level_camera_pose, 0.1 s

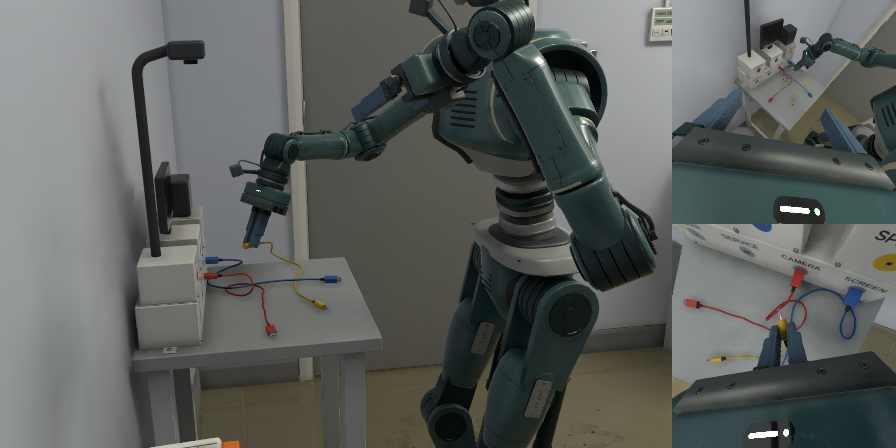R -193 467 1419, -33 90 -28, -65 0 76, 11. L 74 129 984, -57 50 65, 74 -3 67, 110. Base. Camera 576, -1 29 96, 100 2 0
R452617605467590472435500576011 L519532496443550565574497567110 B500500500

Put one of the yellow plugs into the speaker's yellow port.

R449615610463590477448500585000
